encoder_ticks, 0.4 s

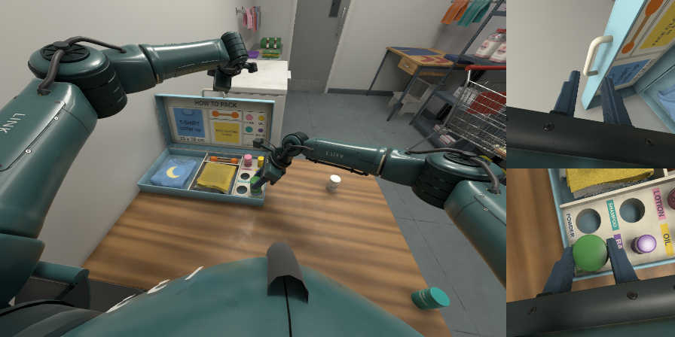R joints 78 17 -96 76 -80 51 -36, 506 56 90, 0 52 -85, 100 -2 -1, 41. L joints 103 17 -103 58 -128 77 -32, 727 228 343, 66 48 -58, -67 1 -75, 28. Torso joints 422. Base. Head 8 45. Camera 110 11 553, 70 10 -71, 14 -99 0
2936,2239,954,2914,1135,2632,1634,41,3225,2242,872,2703,595,2929,1689,28,422,0,0,2048,2139,2560

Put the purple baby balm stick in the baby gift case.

2924,2239,951,2907,1132,2624,1625,37,3225,2243,872,2704,595,2930,1689,28,422,0,0,2048,2141,2559
